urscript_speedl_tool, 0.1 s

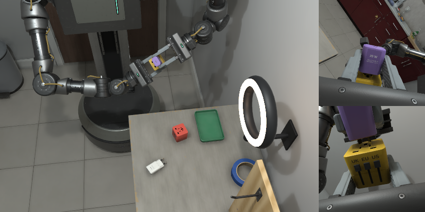R 2 961 912, 84 -46 29, 52 53 -66, 49. L -6 909 863, -85 31 -42, -52 -53 67, 37. Camera 1948, 0 82 58, 100 0 0

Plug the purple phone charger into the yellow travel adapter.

speedl(in_tool([0.000, 0.000, 0.000, 0.00, 0.00, 0.00]), a=5) # right
rq_move(164) # right
speedl(in_tool([-0.042, -0.002, -0.011, 0.00, 0.00, 0.00]), a=5) # left
rq_move(255) # left
